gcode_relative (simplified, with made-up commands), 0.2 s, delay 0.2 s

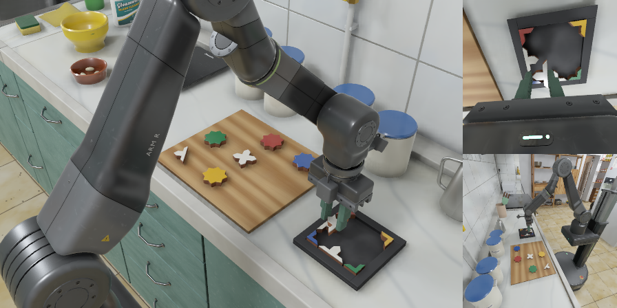R 545 -93 68, 0 1 -100, -1 -100 -1, 27. Base. Camera -22 -480 773, 49 60 -63, 76 -65 -2

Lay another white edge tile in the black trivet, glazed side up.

G91 G1 X5.8 Y-23.4 Z-7.1 A-0.1 B-0.1 C0.9 S0.0
